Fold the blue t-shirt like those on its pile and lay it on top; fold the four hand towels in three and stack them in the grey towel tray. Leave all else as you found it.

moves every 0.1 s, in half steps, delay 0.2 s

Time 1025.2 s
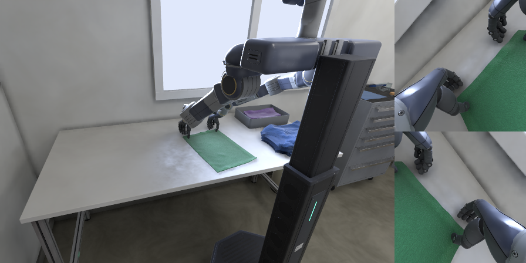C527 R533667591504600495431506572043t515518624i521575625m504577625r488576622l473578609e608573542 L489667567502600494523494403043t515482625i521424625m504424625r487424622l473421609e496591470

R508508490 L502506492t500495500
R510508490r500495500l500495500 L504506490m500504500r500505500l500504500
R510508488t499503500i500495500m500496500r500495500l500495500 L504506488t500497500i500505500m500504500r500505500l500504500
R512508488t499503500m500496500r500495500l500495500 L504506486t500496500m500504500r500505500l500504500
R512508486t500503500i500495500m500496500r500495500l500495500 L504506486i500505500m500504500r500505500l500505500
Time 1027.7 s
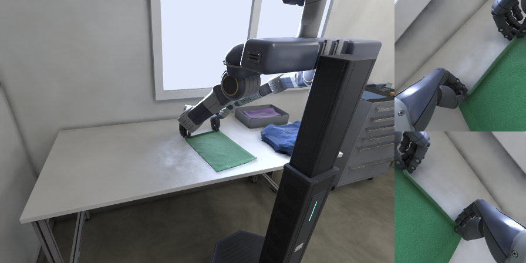C527 R536667587505600495431507572000t515538625i522555626m503551626r488547622l472549609e612571544 L490667562502600494523493403000t514462625i524449626m501450626r487453622l473451610e495594465

Rt506543474 Li496526486
hold
R504504498500500500500 L500506494
R504496496502500502500 L500498492502500500500
R506486494504500502500 L500486490504500502500
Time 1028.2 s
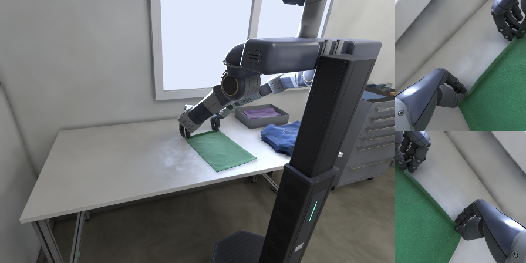C527 R537666587505600495431507572000t515538624i521555626m505552627r488547622l472549609e613571544 L490667562502600494523493403000t515461624i523448626m506448627r487453622l473451610e494594464

R508474492506500504500 L502472488506500502500
R510464490508500506500 L504462486510502502500
R512460486510500510500 L506460484512502504500
R512462484510500510500 L508460484514502504500
R512462486510500510500e542496503 L508462482514502504500
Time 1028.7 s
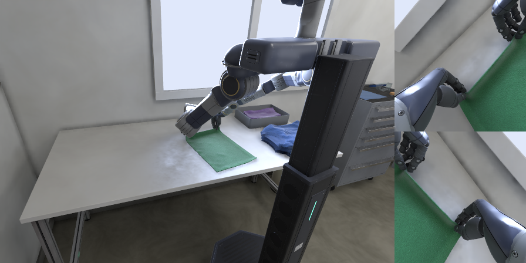C527 R537660585499600501430499572000t515538624i521555626m505552627r488547622l472549609e621567547 L491660560500600501522501402000t516460624i523448626m507447627r487453622l473451610e492597456

R510468486510500508500e534498501 L506468484512502502500
R508476488508500506500e528504498 L506476488508502502500
R506484492504500504500 L504486490506502502500
hold
R502498498 L500498498500500500500
